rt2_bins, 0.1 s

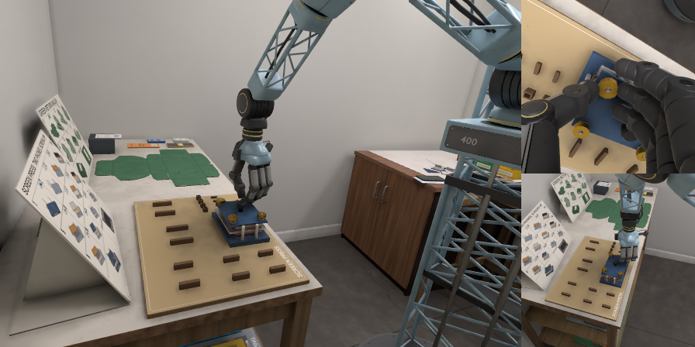R 500 -493 94, 0 -1 -100, -23 97 -1, 20, tips 0 -22 176, 30 16 177, 0 21 179, -30 15 177. Camera 1022 241 472, -58 -75 -32, -81 58 9

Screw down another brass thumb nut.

0 128 128 128 128 128 128 247 128 126 129 128 128 128 128 130 129 128 128 128
